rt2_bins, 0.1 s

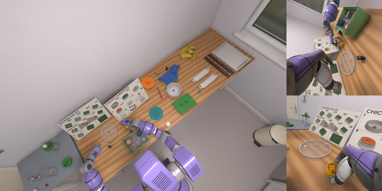R 613 41 33, -1 36 -93, 94 33 12, 28, tips 15 17 125, 15 75 126, 6 44 74, -10 40 66. L 570 333 187, 58 10 -81, -18 98 0, 35, tips 15 -13 124, 15 -81 126, 7 -44 74, -10 -40 66. Base. Camera 202 -55 1471, 36 -17 -92, -61 -79 -9

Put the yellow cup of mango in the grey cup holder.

0 128 128 128 128 128 128 225 128 133 127 129 122 126 128 128 126 128 128 126 128 128 128 128 128 128 162 128 128 128 128 128 128 128 128 128 128 128 128 128 128 128
